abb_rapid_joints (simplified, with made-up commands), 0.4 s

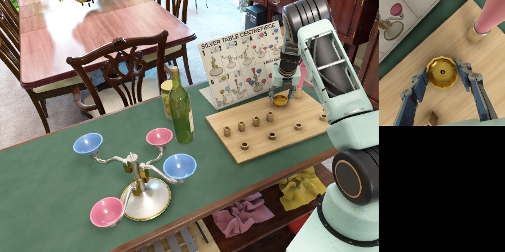R joints 32 55 -21 84 32 27 -17, 486 -487 51, 21 -26 -94, -78 -62 0, 59. Torso joints 428. Base. Camera -11 477 819, 57 -50 -65, -72 -69 -10
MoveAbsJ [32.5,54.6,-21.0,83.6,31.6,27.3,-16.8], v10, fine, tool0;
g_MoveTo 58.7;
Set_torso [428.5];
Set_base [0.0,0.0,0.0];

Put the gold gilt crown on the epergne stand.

MoveAbsJ [29.9,50.7,-25.1,83.9,31.9,32.2,-16.6], v150, fine, tool0;
g_MoveTo 54.0;
